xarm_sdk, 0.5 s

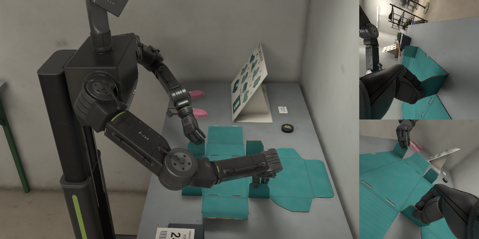R 555 -119 67, -7 0 -100, 0 100 0, 0, tips 12 31 104, 17 40 105, 3 42 103, -11 41 103, -24 41 92. L 343 128 65, 53 -1 -85, 1 100 0, 0, tips 12 -32 104, 17 -43 105, 3 -43 104, -11 -41 103, -24 -41 92. Base. Camera 435 -1170 990, -10 84 -53, 99 10 -5
right.set_servo_cartesian([555.0, -119.0, 66.5, 179.8, -4.0, 179.9])
right.set_gripper_position(0)
right.move_thumb(12.4, 30.7, 104.3)
right.move_index(16.7, 40.2, 104.7)
right.move_middle(3.4, 41.7, 102.9)
right.move_ring(-11.3, 41.1, 102.9)
right.move_little(-23.7, 40.5, 91.9)
left.set_servo_cartesian([343.0, 128.3, 65.4, -179.9, 31.9, 179.4])
left.set_gripper_position(0)
left.move_thumb(12.4, -32.4, 103.9)
left.move_index(16.6, -42.6, 105.3)
left.move_middle(3.2, -42.8, 103.8)
left.move_ring(-11.3, -41.5, 103.4)
left.move_little(-23.5, -40.7, 91.8)
base.move(0.0, 0.0, 0.0)

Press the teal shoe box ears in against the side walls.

right.set_servo_cartesian([552.7, -118.9, 60.9, 179.8, -4.1, 179.8])
right.move_thumb(17.4, 62.2, 87.1)
right.move_index(15.4, 23.8, 97.0)
right.move_middle(3.6, 38.0, 101.2)
right.move_ring(-9.3, 35.0, 99.9)
right.move_little(-22.7, 38.5, 90.9)
left.set_servo_cartesian([348.3, 128.3, 61.3, -180.1, 28.0, 179.7])
left.move_thumb(17.3, -62.1, 87.6)
left.move_index(15.9, -24.6, 96.3)
left.move_middle(4.1, -36.8, 100.7)
left.move_ring(-9.4, -34.4, 99.3)
left.move_little(-23.4, -40.5, 91.7)
